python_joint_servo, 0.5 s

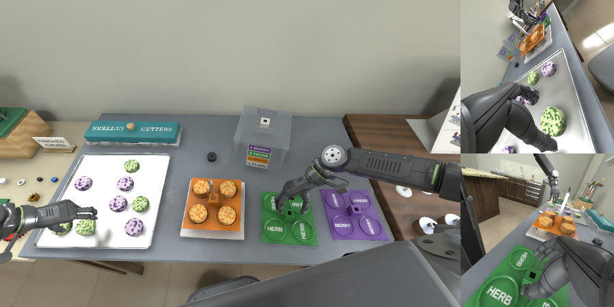R joints 31 73 -67 105 117 -56 -57, 301 -254 59, -45 14 -88, 30 95 0, 53, tips 12 6 104, 20 72 106, 6 72 105, -9 34 55, -18 34 49. L joints 63 78 -100 93 130 -37 -95, 417 370 57, 13 3 -99, -26 97 0, 74, tips 12 4 104, 20 -82 105, 5 -82 105, -8 -34 55, -17 -33 50. Torso joints 834. Base. Camera 124 -17 655, 58 -14 -80, -24 -97 0
right.servo_j([0.537, 1.273, -1.172, 1.824, 2.039, -0.982, -0.998])
right.gripper.move(0.053)
right.move_thumb(0.012, 0.006, 0.104)
right.move_index(0.020, 0.072, 0.106)
right.move_middle(0.006, 0.072, 0.105)
right.move_ring(-0.009, 0.034, 0.055)
right.move_little(-0.018, 0.034, 0.049)
left.servo_j([1.098, 1.368, -1.742, 1.623, 2.266, -0.638, -1.662])
left.gripper.move(0.074)
left.move_thumb(0.012, 0.004, 0.104)
left.move_index(0.020, -0.082, 0.105)
left.move_middle(0.005, -0.082, 0.105)
left.move_ring(-0.008, -0.034, 0.055)
left.move_little(-0.017, -0.033, 0.050)
torso.move(0.834)
base.move(0.000, 0.000, 0.000)

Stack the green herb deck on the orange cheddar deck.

right.move_thumb(0.013, 0.007, 0.104)
left.servo_j([1.109, 1.354, -1.771, 1.600, 2.286, -0.625, -1.686])
left.gripper.move(0.073)
left.move_thumb(0.013, 0.004, 0.104)
left.move_little(-0.018, -0.034, 0.050)
